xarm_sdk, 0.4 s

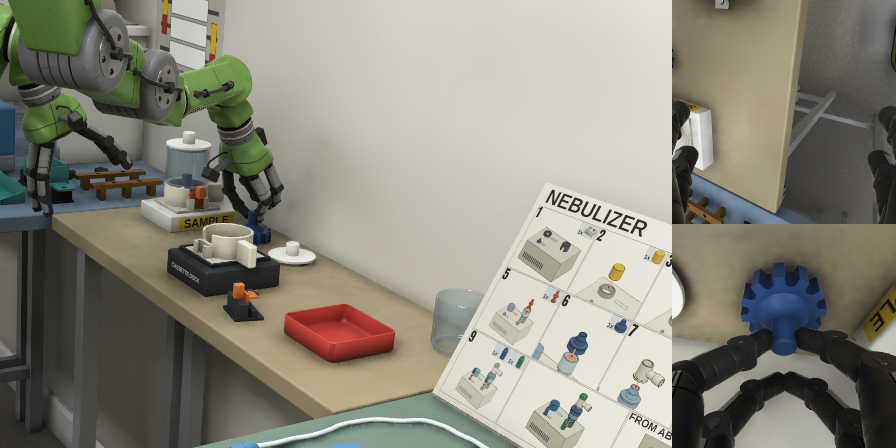R 681 84 57, 44 5 -90, -12 99 0, 11, tips 18 -13 146, 18 14 146, -18 5 146, -18 -5 146. L 363 146 121, 42 -8 -91, -91 5 -42, 126, tips 18 74 147, 18 -74 147, -18 -74 147, -18 74 147. Base. Camera -558 -1338 579, 68 68 -28, 72 -69 9
right.set_servo_cartesian([681.4, 83.8, 57.0, 179.9, 26.2, -173.0])
right.set_gripper_position(76)
right.move_thumb(18.3, -13.3, 145.9)
right.move_index(18.4, 14.0, 145.9)
right.move_middle(-18.4, 4.6, 145.9)
right.move_ring(-18.4, -5.1, 145.5)
left.set_servo_cartesian([363.1, 146.1, 121.5, -155.0, -2.9, -94.6])
left.set_gripper_position(850)
left.move_thumb(18.4, 74.0, 146.6)
left.move_index(18.4, -74.0, 146.6)
left.move_middle(-18.4, -74.0, 146.6)
left.move_ring(-18.4, 74.1, 146.5)
base.move(0.0, 0.0, 0.0)

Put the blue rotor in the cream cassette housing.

right.set_servo_cartesian([666.0, 71.2, 87.8, 180.0, 26.1, -174.1])
right.set_gripper_position(0)
right.move_thumb(18.3, 8.5, 134.7)
right.move_index(18.4, -16.9, 128.9)
right.move_middle(-18.4, -24.9, 126.3)
right.move_ring(-18.4, 23.3, 127.2)
left.set_servo_cartesian([363.3, 146.1, 121.4, -155.0, -2.9, -94.6])
left.move_index(18.4, -74.1, 146.5)
left.move_middle(-18.4, -74.1, 146.5)
base.move(0.0, 0.1, 0.0)
